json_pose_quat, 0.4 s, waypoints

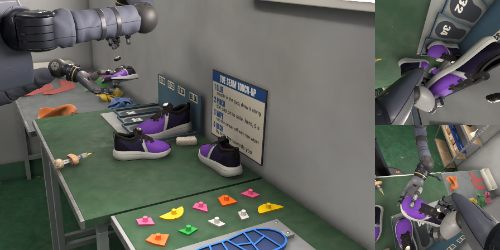R 549 -72 1234, 8 -32 -94, -18 93 -33, 53, tips 15 15 125, 21 82 125, 4 84 125, -12 83 121, -27 83 110. L 481 -94 1114, 44 -83 35, -8 35 93, 20, tips 16 -30 123, 21 -66 125, 3 -63 125, -12 -58 121, -28 -88 110. Base. Camera -666 -1238 1504, 77 54 -34, 57 -82 0
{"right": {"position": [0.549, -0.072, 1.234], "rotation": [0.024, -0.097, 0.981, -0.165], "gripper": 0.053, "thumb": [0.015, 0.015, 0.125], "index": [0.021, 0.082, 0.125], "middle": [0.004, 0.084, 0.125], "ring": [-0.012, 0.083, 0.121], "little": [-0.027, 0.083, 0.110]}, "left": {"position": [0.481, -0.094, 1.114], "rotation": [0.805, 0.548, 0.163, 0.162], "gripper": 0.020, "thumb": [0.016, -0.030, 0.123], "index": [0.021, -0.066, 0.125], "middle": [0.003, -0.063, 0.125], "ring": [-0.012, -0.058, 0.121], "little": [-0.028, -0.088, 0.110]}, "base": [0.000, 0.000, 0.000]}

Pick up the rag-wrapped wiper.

{"right": {"position": [0.556, -0.164, 1.266], "rotation": [0.017, -0.015, 0.990, -0.138], "gripper": 0.057, "thumb": [0.015, 0.011, 0.125], "index": [0.021, 0.083, 0.125], "middle": [0.004, 0.083, 0.125], "ring": [-0.013, 0.083, 0.121], "little": [-0.028, 0.085, 0.109]}, "left": {"position": [0.481, -0.095, 1.114], "rotation": [0.804, 0.548, 0.161, 0.163], "gripper": 0.005, "thumb": [0.011, -0.055, 0.113], "index": [0.021, -0.048, 0.118], "middle": [0.004, -0.051, 0.120], "ring": [-0.012, -0.057, 0.121]}}
